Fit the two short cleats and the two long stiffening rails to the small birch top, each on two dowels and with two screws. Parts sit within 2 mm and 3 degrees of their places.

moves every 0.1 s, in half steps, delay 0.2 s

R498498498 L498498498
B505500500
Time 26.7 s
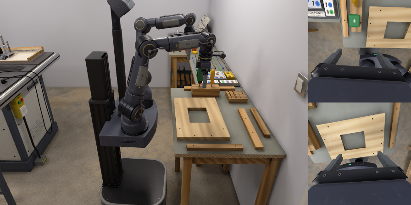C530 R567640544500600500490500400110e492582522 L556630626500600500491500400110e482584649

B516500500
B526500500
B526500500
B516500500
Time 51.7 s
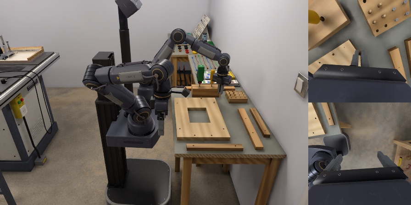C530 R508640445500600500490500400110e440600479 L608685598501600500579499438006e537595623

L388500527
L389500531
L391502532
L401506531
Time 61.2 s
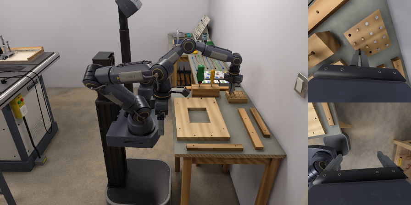C530 R508640445500600500490500400110e440600479 L630688610500600500579500438006e555611622

L469492419500510500500
L464496408500512500500
L461498404500514500500
L461498402500514500500
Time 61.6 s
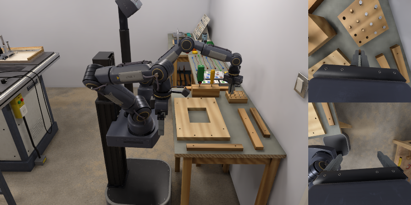C530 R508640445500600500490500400110e440600479 L624686596500600500575500434006e552607617

L461500404500512500500
L464500406500512500500
L464498406498514500500
L461498404498514500500
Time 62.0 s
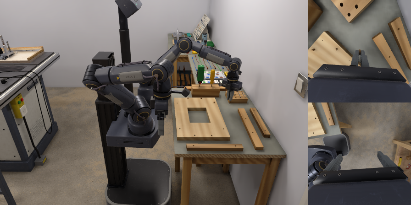C530 R508640445500600500490500400110e440600479 L616686574500600501569500427006e549605608

L462498406500512500500e497510458
L463500404500512500500
L463500404498512500500
L462498406498512500500
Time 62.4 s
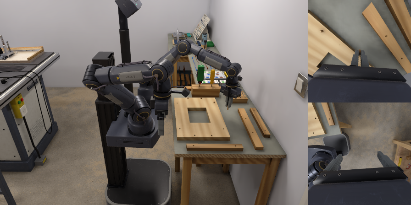C530 R508640445500600500490500400110e440600479 L609685553500600501561501421006e547606599

L464498408500514498500
L464502408500514498500
L465508414500512500500
L474512437498508500500
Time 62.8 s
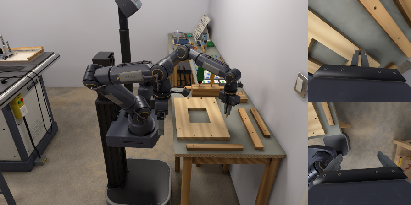C530 R508640445500600500490500400110e440600479 L601686532500600500553500415006e546610587

L482518458498504500500
L491516481
hold
L498500500
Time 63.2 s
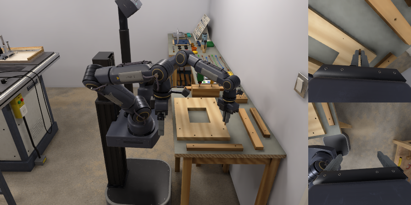C530 R508640445500600500490500400110e440600479 L596689519500600500549500413006e545616577

hold
hold
L494506501
L492514501
L492516501
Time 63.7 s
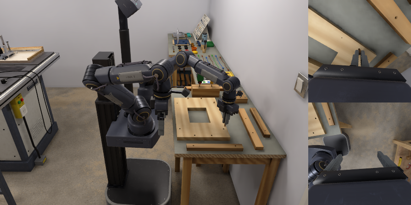C530 R508640445500600500490500400110e440600479 L596690519500600500549500413006e545617577

L496514502
L498512502
L498512502
L498514502
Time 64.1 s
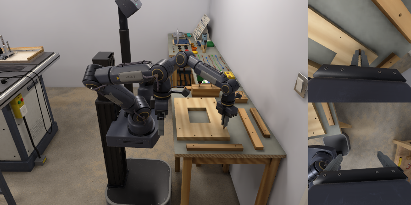C530 R508640445500600500490500400110e440600479 L595693519500600500549500413006e545617576

L498516502
L498516502
hold
hold
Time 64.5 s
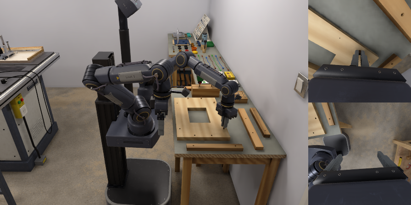C530 R508640445500600500490500400110e440600479 L595695519500600500549500413006e545618576

hold
L498510502502500500514
hold
hold
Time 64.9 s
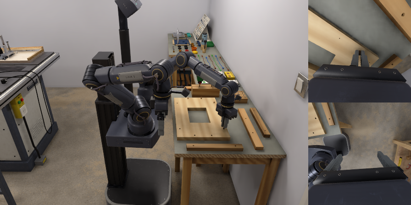C530 R508640445500600500490500400110e440600479 L595696519500600500549500413006e545618576

hold
hold
hold
L498486502
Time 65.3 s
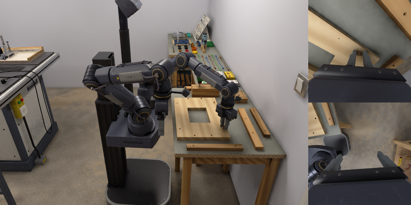C530 R508640445500600500490500400110e440600479 L595697519500600501549500413020e545619576

L498470502
L495468507
L488480520
L487500522
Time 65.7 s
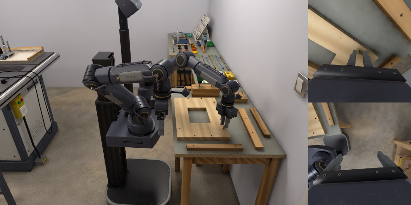C530 R508640445500600500490500400110e440600479 L595694519500600501549500413020e545618576

L494514513
L499524504
L498530502
L498538502
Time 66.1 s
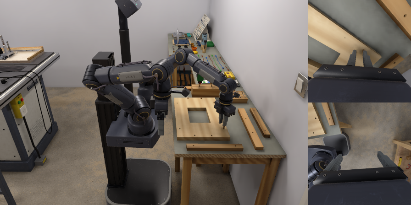C530 R508640445500600500490500400110e440600479 L593693522501600500549500413020e543614579

L498544502
L499550504
L499552504
L499550504
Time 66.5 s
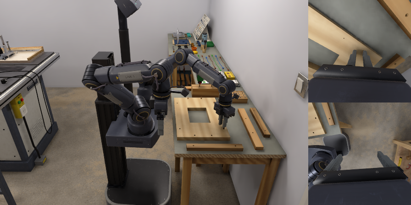C530 R507640445500600500490500400110e440600479 L593696521502600499549498413019e544614578

hold
hold
L499534506
L499518506
L497494506
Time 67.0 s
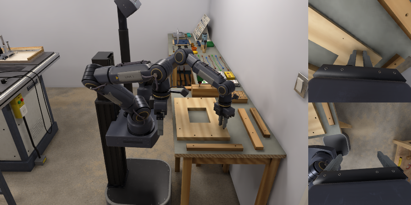C530 R507640445500600500490500400110e440600479 L593696521502600498549497413020e544614579

L500472512
L511462535
L520472564
L531486587
